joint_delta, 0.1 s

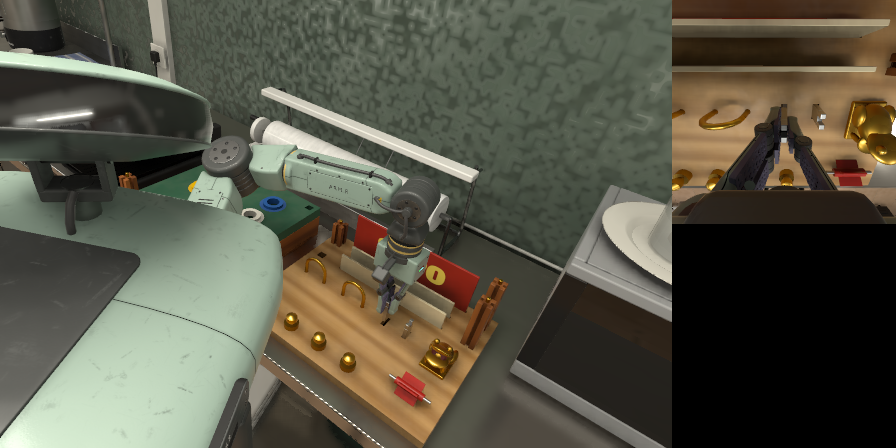R joints -7 110 75 112 -114 -95 -80, 479 -340 73, 0 0 -100, -48 -88 0, 7. Torso joints 617. Base. Camera -147 -266 704, 80 7 -59, 16 -98 11

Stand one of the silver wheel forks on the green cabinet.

R472521452485463463519493
